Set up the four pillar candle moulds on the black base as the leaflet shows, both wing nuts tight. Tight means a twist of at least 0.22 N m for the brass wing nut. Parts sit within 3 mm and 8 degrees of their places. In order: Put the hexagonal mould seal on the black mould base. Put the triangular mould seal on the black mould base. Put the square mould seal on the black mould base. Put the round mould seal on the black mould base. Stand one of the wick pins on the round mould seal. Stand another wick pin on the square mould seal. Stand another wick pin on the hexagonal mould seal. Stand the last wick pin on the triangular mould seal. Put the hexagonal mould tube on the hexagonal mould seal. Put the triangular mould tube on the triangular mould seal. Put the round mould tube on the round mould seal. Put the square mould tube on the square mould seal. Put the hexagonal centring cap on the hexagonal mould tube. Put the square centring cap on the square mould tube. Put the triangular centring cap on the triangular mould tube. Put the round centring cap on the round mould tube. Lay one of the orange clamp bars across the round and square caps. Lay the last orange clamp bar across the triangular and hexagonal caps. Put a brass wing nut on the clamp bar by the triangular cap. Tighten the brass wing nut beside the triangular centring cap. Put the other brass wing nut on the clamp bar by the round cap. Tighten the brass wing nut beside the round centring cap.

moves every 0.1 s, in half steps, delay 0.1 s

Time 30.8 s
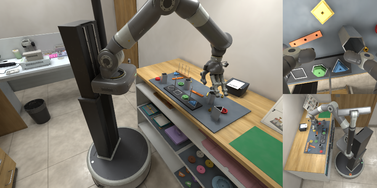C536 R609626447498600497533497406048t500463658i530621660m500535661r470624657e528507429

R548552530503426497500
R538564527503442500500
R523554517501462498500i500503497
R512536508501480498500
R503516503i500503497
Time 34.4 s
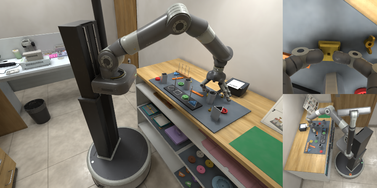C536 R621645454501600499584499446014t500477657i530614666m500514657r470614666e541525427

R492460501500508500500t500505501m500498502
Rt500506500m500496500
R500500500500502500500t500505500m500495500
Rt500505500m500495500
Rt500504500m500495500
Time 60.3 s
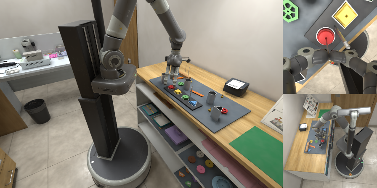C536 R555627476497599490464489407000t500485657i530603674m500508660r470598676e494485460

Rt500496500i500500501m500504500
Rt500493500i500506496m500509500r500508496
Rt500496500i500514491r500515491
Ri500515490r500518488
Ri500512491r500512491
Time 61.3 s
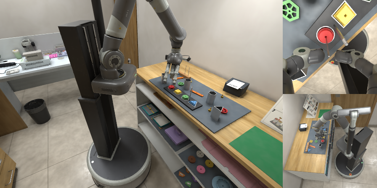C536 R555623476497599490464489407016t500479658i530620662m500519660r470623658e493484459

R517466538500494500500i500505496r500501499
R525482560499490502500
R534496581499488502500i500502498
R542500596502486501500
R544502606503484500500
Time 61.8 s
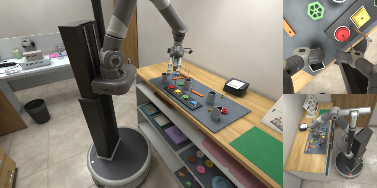C536 R562617492497599489472489405016t500479658i530624657m500519660r470625657e494486463

R544502606501484498500
R543500607501484498500
R545500608503484500500
R546502604503484500500
R544502600503484500500
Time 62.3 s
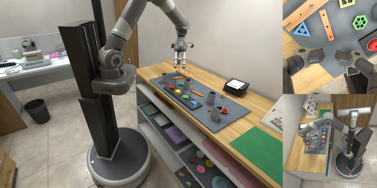C536 R574617522498599490487490401016t500479658i530624657m500519660r470625657e506496477

R537504586501486498500
R528506569501490498500
R519512545501494498500
R511516527503496500500
R505512512
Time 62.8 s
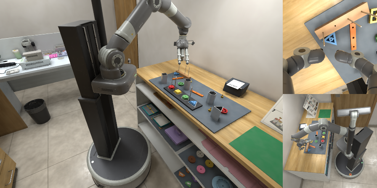C536 R582619541499599490497490401016t500479658i530624657m500519660r470625657e514510489

hold
R500500497501500498500
hold
R500502500
R500514500
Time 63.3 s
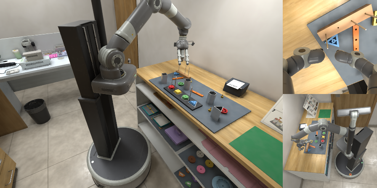C536 R583620542500600491498491400016t500479658i530624657m500519660r470625657e515511490

R498526499501500498500
R498530499
R500526500
R500522500
R500516500
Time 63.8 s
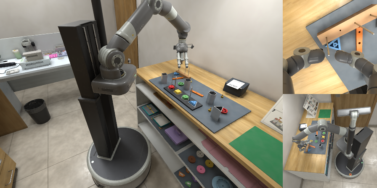C536 R583627542500600491498491400016t500479658i530624657m500519660r470625657e516513491

R498508499
hold
hold
hold
R501500498t500505500m500495500
R501502498
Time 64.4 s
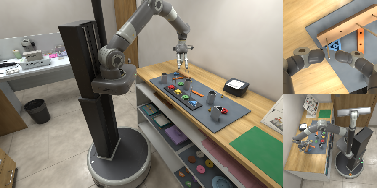C536 R583629542500600491498491400016t500479658i530624657m500519660r470625657e517513491

Rt500505500m500495500
R500502500t500504500m500495500
Rt500504500m500495500
Rt500504500m500495500
R500498500t500504499m500495500
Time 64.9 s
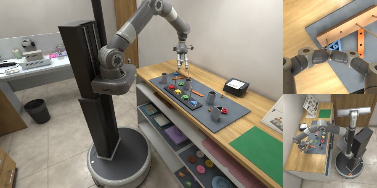C536 R583629542500600491498491400002t500486658i530624657m500511660r470625657e517514491

Rt500500499m500498499
Rt500501498i500496504m500496497r500495504
Rt500503497i500493506m500494495r500493506
R498498499i500493506m500495496r500492506
R498490499t500504498i500492506m500494497r500492506
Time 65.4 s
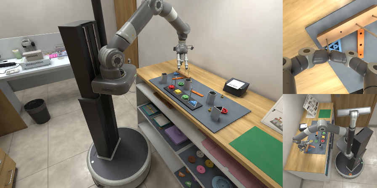C536 R583629542500600491498491400000t500486657i530620661m500509659r470619661e517514491

R500478500i500492506r500492506
R500458500i500492506r500492505
R500444497500498500500i500492505r500492505
R496446486500492500500i500493505r500492505e491474477
R493458471500486500500i500495503r500492505
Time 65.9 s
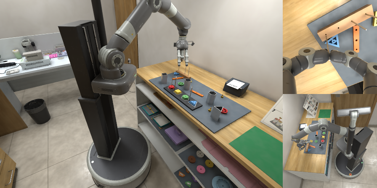C536 R583619542501600491499491400000t500487657i530608670m500509659r470607670e515510489

R489476451499476502500i500496502r500492505
R484488432499466502500i500499500r500493503
R478496411500458500500i500498501
R477498397500452500500i500496502r500497501
R475500393499448502500
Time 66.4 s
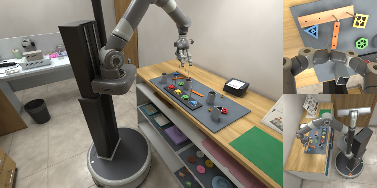C536 R579615523504600492530491405000t500487657i530603673m500509659r470596675e509499477

R474500394499448502500
R474500391499448502500i500497501r500499501
R474498391500448500500
R475498393500448500500i500497501
R475500393499448502500i500497501r500499500
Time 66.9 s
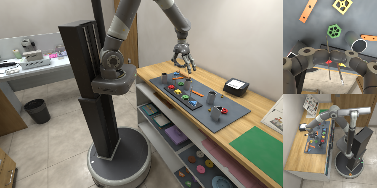C536 R572614494508600495573491432000t500487657i530597675m500509659r470595676e499487459

R475500393499450502500
R477500397499450502500
R480500409499456502500
R483502428499466502500
R489508451499476502500
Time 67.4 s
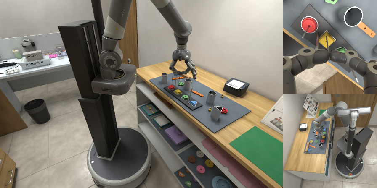C536 R566615466509600499595491471000t500487657i530595676m500509659r470594676e489481446

R493510471499486502500
R498508487
R500504497498498499500
R500500500498500499500
hold
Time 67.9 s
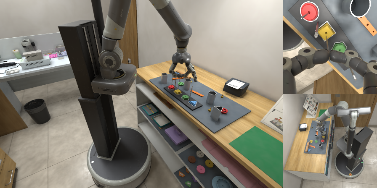C536 R564616461509600499598491481000t500487657i530595676m500509659r470594676e487481444

R500500500
R500508500
R500516500503500500500
R501520498
R501518498
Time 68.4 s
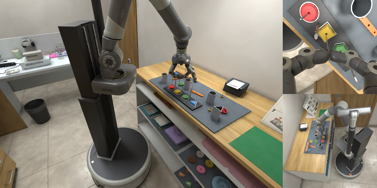C536 R564619461509600500598491481000t500487657i530595676m500509659r470594676e489481444

R500516500
R500512500
R500510500
R500508500
R500510500
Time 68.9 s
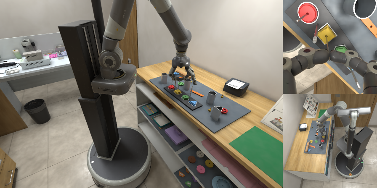C536 R564623461509600500598491480000t500487657i530595676m500509659r470594676e492483444

R500514500
R500514500
R500512500
R500508500
hold
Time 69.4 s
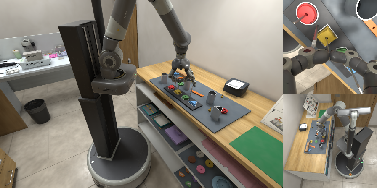C536 R565626461509600500598491480000t500487657i530595676m500509659r470594676e494484444

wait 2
Rt500502499m500497498
Rt500501500m500499500
Rt500498500m500501500
Rt500497500m500503500
Rt500496500m500504500
Rt500493500i500509496m500508500r500509496
Rt500495500i500517491r500517491
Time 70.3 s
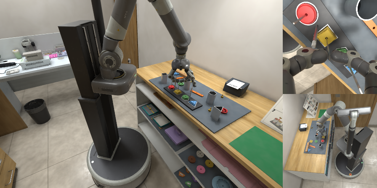C536 R565626461509600500598491480006t500483658i530595676m500513660r470595676e495484444

Ri500517490r500517490
Ri500516489r500516489
R500498500i500514490r500514489
R500488500i500510492m500501500r500511492
R500476500i500506495r500507495
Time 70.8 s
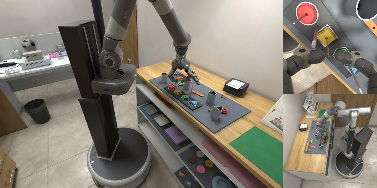C536 R565626461509600500598491480016t500479657i530621661m500518660r470620661e495484444

R500458503
R504448508
R511454525
R519470545
R533486570499500502500
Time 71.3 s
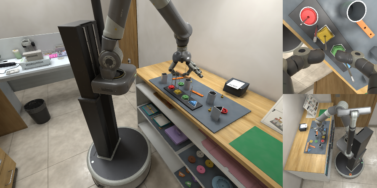C536 R566615465509600500598491480017t500479658i530625657m500519660r470624657e488481444

R541496587
R547500603
R547500608
R548500611
R549500609498500499500
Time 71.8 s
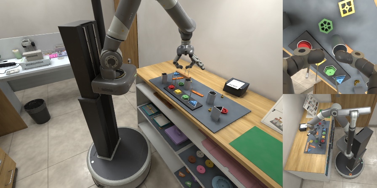C536 R578613491508600499598492480017t500479658i530625657m500519660r470624657e500487452

R549500609
R547504605
R540514589
R533524572
R522528548
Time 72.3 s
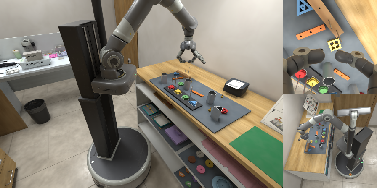C536 R590616519508600498598492480017t500479658i530625657m500519660r470624657e515499467

R514524527
R505512512
hold
hold
hold
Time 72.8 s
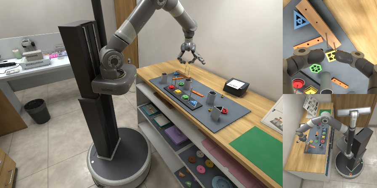C536 R593620525509600498598491480017t500479658i530625657m500519660r470624657e519504472

R500516500
R500530500
R498534499
R498528499e514512499
R500522500
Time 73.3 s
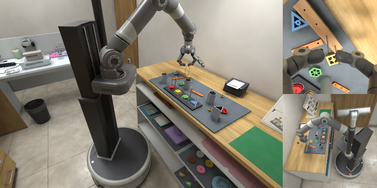C536 R593626525508600498598491480017t500479658i530625657m500519660r470624657e521506473

R500518500
hold
hold
hold
hold
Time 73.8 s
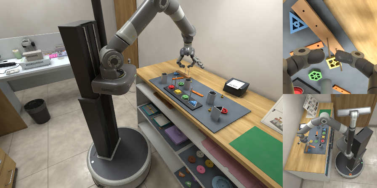C536 R593629525509600498598491480017t500479658i530625657m500519660r470624657e522507473

R500502500t500504500m500496500
Rt500505500m500495500
R498504499
Rt500504500m500495500
R501500498t500503500m500495500
Rt500503500m500495500
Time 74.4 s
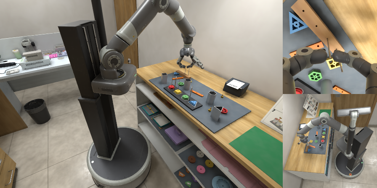C536 R593629525509600498598491480007t500484658i530625657m500514660r470624657e523508473

R500498500t500504500m500495500
Rt500504500m500496500
Rt500500499m500499499
Rt500501498i500496503m500496497r500498502
Rt500502497i500493506m500493495r500493506
R500490500i500492506m500494497r500492507
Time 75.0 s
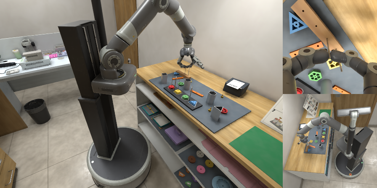C536 R593629525509600498598491480000t500486658i530623658m500509660r470624658e523508473

R500478500t500503498i500492506r500492507
R500458497i500492506r500492506
R500440494i500492505r500492505
R496426483i500492505r500493504
R492424467i500492505r500493504
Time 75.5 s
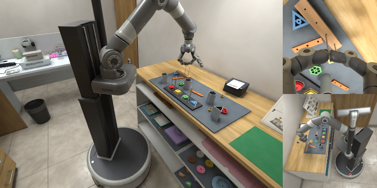C536 R593620524509600498598491480000t500487657i530611668m500508659r470611668e519504471

R485438443i500492505r500492505
R482456425i500492505r500492505
R478476408t500503499i500493504r500494503
R476490398
R474498394
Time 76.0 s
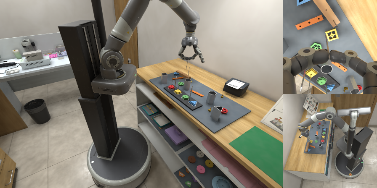C536 R589606508509600499598491480000t500487657i530599675m500508659r470600675e509493460

R474500394i500499500m500494497r500497501
R474500394
R474500394
R474500394t500504499i500498500r500498501
R476502396
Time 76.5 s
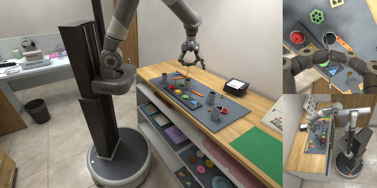C536 R582605478509600499598491481000t500487657i530596676m500508659r470596676e497485448

R476508396
R477520400
R480536412
R483546430
R488540453
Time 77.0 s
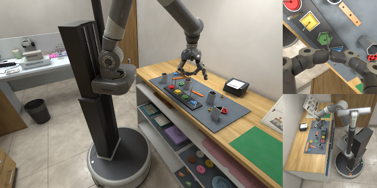C536 R575610451509600499598491480000t500487658i530594676m500508659r470594677e491482441

R492526472
R496512486
hold
hold
hold
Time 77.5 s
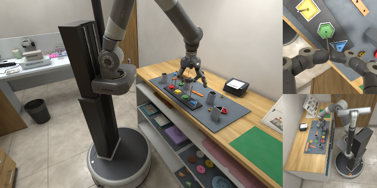C536 R573616443509600498598491480000t500487658i530594676m500508659r470594677e493483439

R500508503
R502516504
R502520501
R500518500498498499500
R500514500
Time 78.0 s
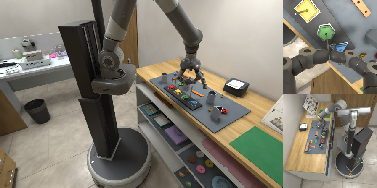C536 R574620443509600498598491481000t500487658i530594676m500508659r470594677e495484439

R500512500500500500500
R500510500
R500510500
R500512500
R500514500
